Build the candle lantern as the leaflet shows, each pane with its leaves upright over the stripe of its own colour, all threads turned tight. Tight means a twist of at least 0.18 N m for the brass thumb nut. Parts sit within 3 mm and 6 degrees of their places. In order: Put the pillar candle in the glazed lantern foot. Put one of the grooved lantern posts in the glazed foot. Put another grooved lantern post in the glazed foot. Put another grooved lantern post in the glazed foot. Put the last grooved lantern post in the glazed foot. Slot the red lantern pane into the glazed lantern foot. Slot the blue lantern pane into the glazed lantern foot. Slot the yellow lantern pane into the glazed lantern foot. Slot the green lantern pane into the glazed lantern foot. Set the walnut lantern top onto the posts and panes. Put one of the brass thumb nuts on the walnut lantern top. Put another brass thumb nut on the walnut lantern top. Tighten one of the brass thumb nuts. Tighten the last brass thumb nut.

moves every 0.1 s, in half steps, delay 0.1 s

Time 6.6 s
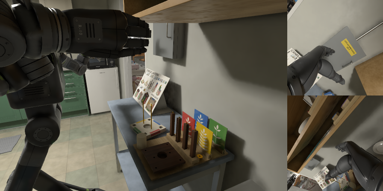C520 R488492346511505599599502489096t515488623i521606624m504606625r487607622l472604602e392531292 L474478543582499442442498418096t515512623i521394624m504394625r487393622l472396602e381546543

R491500475498502501500 B506507506
R494500481500502500500 B505506505
R495500482 B504505504
R497500486 B503503503
R499498489 B502502502
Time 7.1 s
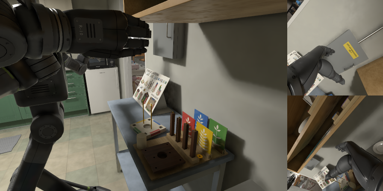C520 R488492346511506599599502489096t515488623i521606624m504606625r487607622l472604602e392533298 L472478550583499444444498417096t515512623i521394624m504394625r487393622l472396602e379546548

hold
hold
R501500502
hold
hold
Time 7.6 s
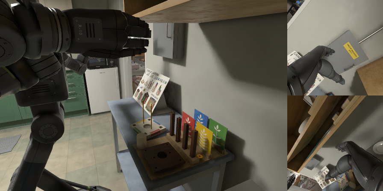C520 R487492345511506599599502489096t515488623i521606624m504606625r487607622l472604602e393533299 L472478550583499444444498417096t515512623i521394624m504394625r487393622l472396602e379546548

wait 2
Ri501500500r500492501l500499501
Ri502500500m501500500r500462496l502480507
Rm502500500r502437471l505448498
Ri502500500m502500500r502447450l507438471
Rr502474452l505459452
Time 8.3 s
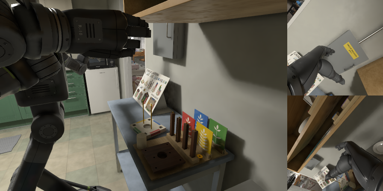C520 R488492346510506599599502489096t515488623i523605624m505606625r487566616l474580609e393533299 L472478550583499444444498417096t515512623i521394624m504394625r487393622l472396602e379546548

Rr501496473
Rl500500483
hold
R504500503497500499500t500505501i500491501m500494500r500500499l501501498 L503504501
R506502506493500499500t500511501i500486501m500489500e508502498 L505510497501500502500
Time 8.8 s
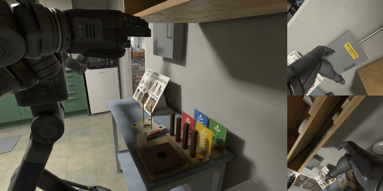C520 R488492346511506599599502489096t515488623i524605624m506606625r490540567l478538561e393533299 L472478550583499444444498417096t515512623i521394624m504394625r487393622l472396602e379546548

R510508513484500500500t500512501i500486500m500488500e512494493 L510522492504500503500
R514516522472498499500t500513500i500496500m500488500e514480488 L515538485507500505500
R520526532461496499500t500505500i500496500m500495500e522462483 L520560478510500506500
R526534543449494499500t500505500i500497500m500495500 L521576472514500508500
R528546551439490497500t500504500i500497500m500499500 L523592467516500512500
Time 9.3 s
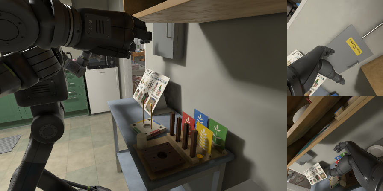C520 R490497350509528596600499491072t515504624i524590625m506591625r490540566l479539560e396529297 L475488546583505445444501417096t515512623i521394624m504394625r487393622l472396602e378550546

R530558559433482494500t500510500i500497500m500496500r500500498l500500498 L521604461517500514500
R529568564431474495500t500501500i500499500m500499500r500500499l500500499 L519612455518502513500
R527576565434466496500m500499500 L515614453519502514500
R522584568438458496500i500501500r500500501l500500501 L509614451521500513500
R518592573443450493500 L506616449521500513500
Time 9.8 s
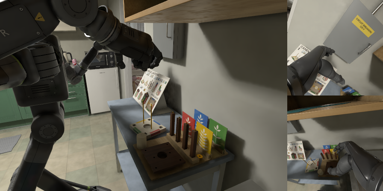C520 R497516364493576564599495515065t515508624i524587625m506588625r490540565l479539559e412513291 L479516536581523447444508418096t515512623i521394624m504394625r487393622l472396602e371562539

R510598575451444495500 L500614447519500514500
R503604579459440496500 L496614447519500514500
R496606580470438496500 L491614448518500513500
R491606583482440496500 L486614446518502513500
R488604585495444498500 L481612446519502514500
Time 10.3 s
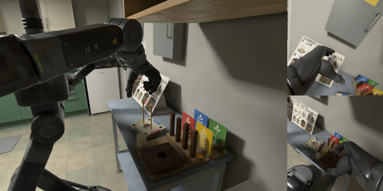C520 R497543382475594524578505563066t515507624i524587625m506588625r490540566l479539560e441508293 L478546522578541453443516420096t515512623i521394624m504394625r487393622l472396602e361573526

R486600586508452498500 L476610445519500514500
R493600582522466502500 L472610445518500513500
R505602579533482507500 L468608442518500513500
R521600566540504514500 L464606444518500513500
R536598544542528522500 L463600445518500513500
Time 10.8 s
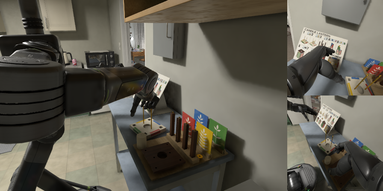C520 R495569403465589528554495584066t515507624i524587625m506588625r490540566l479539560e462513301 L470575508572557461440523423096t515512623i521394624m504394625r487393622l472396602e349581508

R542596522537542530500 L462594448516500512500
R538590506531546535500 L462584452515500510500e454498434
R529580502525542536500 L465576458512502509500e461494442
R517564502519534533500 L470564466511502508500e469494449
R507548505513524527500 L476548474508500507500e477494455
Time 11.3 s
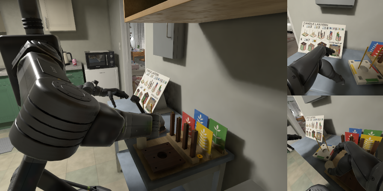C520 R502591409458565563579493560066t515507624i524587625m506588625r490540566l479539560e469524306 L461597495566568469438528427096t515512623i521394624m504394625r487393622l472396602e336582489

R506532506508516518500 L484532484
R503518505506510510500 L491520491502500503500
L496510497
R501502502501502502500
R502498503
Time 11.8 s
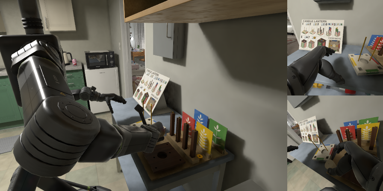C520 R503597410457556571586500552066t515507624i524587625m506588625r490540566l479539560e468532307 L457603492564571472437529428096t515512623i521394624m504394625r487393622l472396602e333581482

hold
hold
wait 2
R502498503 L501498506
hold
L503500505
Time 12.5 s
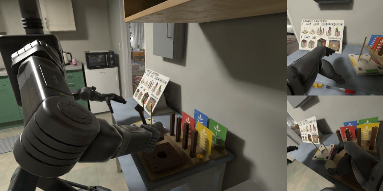C520 R503597410457556571586500551066t515507624i524587625m506588625r490540566l479539560e468532307 L458603492564571472437529428096t515512623i521394624m504394625r487393622l472396602e333581482

L502500503
hold
hold
R498504505
R496514509
R493528516e499532510
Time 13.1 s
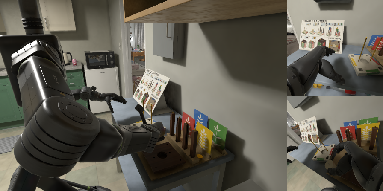C520 R503597410457556571586500551066t515507624i524587625m506588625r490540566l479539560e468532307 L458603492564571472437529428096t515512623i521394624m504394625r487393622l472396602e333581483

R492542523498498501500e494548515
R488550527
R484550532
R482548533e491554521
R484542532
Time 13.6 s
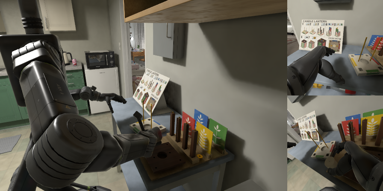C520 R500606415456556571585500552066t515507624i524587625m506588625r490540566l479539560e467543311 L458603492564571472437529428096t515512623i521394624m504394625r487393622l472396602e333581483

R487532526
R492520518
R496510509
R498504505
hold
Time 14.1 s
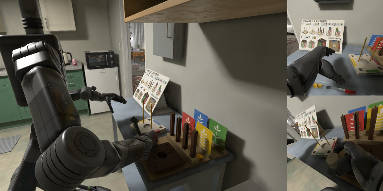C520 R497615421457556571585500552066t515507624i524587625m506588625r490540566l479539560e466551314 L458603492564571472437529428096t515512623i521394624m504394625r487393622l472396602e333581483

hold
Rt500501500i500499500m500499500
Rt500505500i500495500m500495500
hold
Rt500505500i500495500m500495500
Rt500504500i500495500m500495500
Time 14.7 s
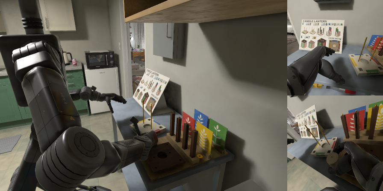C520 R497615421457556570585500552058t515511624i524583625m506583625r490540566l479539560e466551315 L458603492564571472437529428096t515512623i521394624m504394625r487393622l472396602e333581483

Rt500504500i500495500m500495500
Rt500504500i500495500m500495500
Rt500504500i500495500m500495500
Rt500504500i500495500m500495500
Rt500499500i500498500m500499500
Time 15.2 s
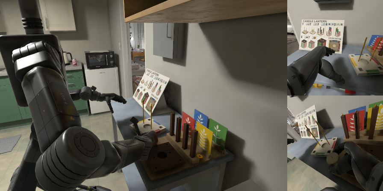C520 R497615421457556570585500552046t515515624i524576626m506576626r490540566l479539560e466551315 L458603492564571472437529428096t515512623i521394624m504394625r487393622l472396602e333581483

Rt500504499m500498499l500500499
Rt500510499i499497500m500496499r500500497l500500498
Rt501515498i499495499m500494498l501500497
Rt501513499i499494499r500500497
Rt501514498i500492498m500493498r500500497l501501497
Rr500500497
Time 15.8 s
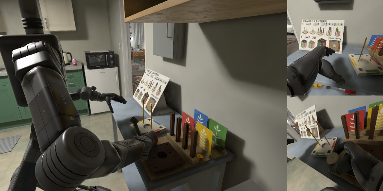C520 R496615421457556570585500552044t515517624i524575625m506575625r490540563l479539557e466551315 L458603492564571472437529428096t515512623i521394624m504394625r487393622l472396602e333581483

Ri499493499r500500497l500500498
Rr500500497l500500498
R501496502
R501486502m500493499r500501498l500501498e495498496
R501472502
R501448502
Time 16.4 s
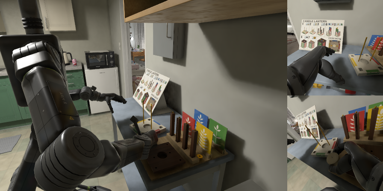C520 R497613421457556570585500552043t515517624i523575625m506575625r490540558l479541553e465551314 L458603492564571472437529428096t515512623i521394624m504394625r487393622l472396602e333581483

R501424502i500493499r500501498l500501498
R501398502
R502382503
R503374505r499502499e515408478
R500380512e506430485
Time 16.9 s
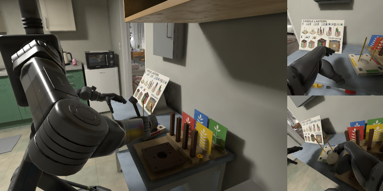C520 R497590421457556570585500552043t515517624i524575625m506575625r490541556l478542551e470534309 L458603492564571472437529428096t515512623i521394624m504394625r487393622l472396602e333581483

R497400527
R497418540
R495442558501498502500
R493464573e537530537
R493476586
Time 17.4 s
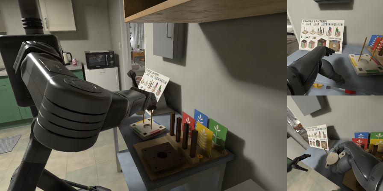C520 R495569429456556570585500553043t515517624i524575625m506575625r490543556l478542551e474523309 L458603492564571472437529428096t515512623i521394624m504394625r487393622l472396602e333581483

R493486598500500500500
R502494606
R527504611500498500500
R550510602
R555524577
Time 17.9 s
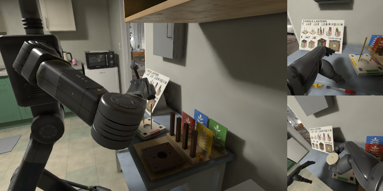C520 R497568455455556569584501554043t515517624i524575625m506575626r490543556l478542551e487538328 L458603492564571472437529428096t515512623i521394624m504394625r487393622l472396602e333581483

R545538548
R525552520
R509562504
R501572497
R501574497
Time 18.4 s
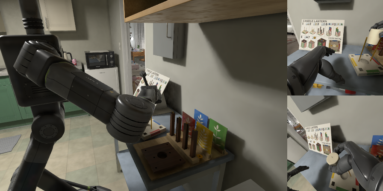C520 R505578464455556569584501554043t515517624i524575625m506575626r490543556l478542551e491544341 L458603493564571472437528428096t515512623i521394624m504394625r487393622l472396602e333581483

R500576500
R501574502
R500574500e498516517
R502566499
R502554499
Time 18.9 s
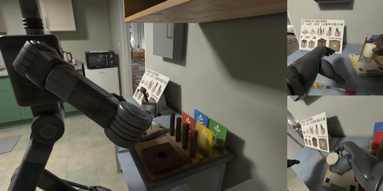C520 R505600464455556569584501554043t515517624i524575625m506575626r490543556l478542551e490550344 L458603493564571472437528428096t515512623i521394624m504394625r487393622l472396602e333581483

R502544499
R500530500
R501516502
hold
R502500499
